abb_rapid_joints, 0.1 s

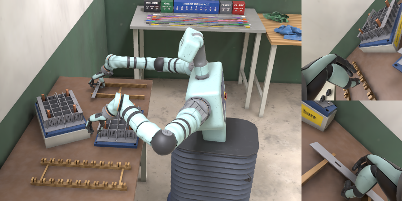R joints 68 50 -37 65 81 -70 36, 711 -277 22, 2 12 -99, 99 12 3, 19, tips 13 17 90, 14 61 91, 5 37 62. L joints 57 99 -30 127 91 -81 84, 503 334 167, 14 2 -99, -98 -12 -14, 14, tips 12 -26 105, 17 -52 105, 3 -52 105. Torso joints 179. Base. Camera 18 1536 1105, 17 -84 -52, -98 -20 0
T_ROB_R: MoveAbsJ [68.4,49.6,-37.5,64.7,81.3,-69.6,36.3], vmax, fine, tool0;
T_ROB_R: g_MoveTo 19.3;
T_ROB_R: Set_thumb [13.4,16.9,90.2];
T_ROB_R: Set_index [14.2,60.9,91.2];
T_ROB_R: Set_middle [5.2,36.7,62.2];
T_ROB_L: MoveAbsJ [56.6,99.1,-30.1,126.7,90.8,-81.0,84.3], vmax, fine, tool0;
T_ROB_L: g_MoveTo 13.8;
T_ROB_L: Set_thumb [12.2,-26.0,104.7];
T_ROB_L: Set_index [17.4,-52.5,105.1];
T_ROB_L: Set_middle [3.2,-52.3,105.0];
Set_torso [178.9];
Set_base [0.0,0.0,0.0];

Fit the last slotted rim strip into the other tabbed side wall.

T_ROB_R: MoveAbsJ [68.1,49.4,-37.5,64.5,80.9,-69.0,36.0], vmax, fine, tool0;
T_ROB_R: g_MoveTo 18.9;
T_ROB_R: Set_thumb [13.3,16.8,90.3];
T_ROB_R: Set_middle [5.2,36.7,62.3];
T_ROB_L: g_MoveTo 14.5;
T_ROB_L: Set_thumb [12.2,-25.8,104.8];
T_ROB_L: Set_index [17.4,-52.0,105.1];
Set_base [0.0,0.1,0.0];
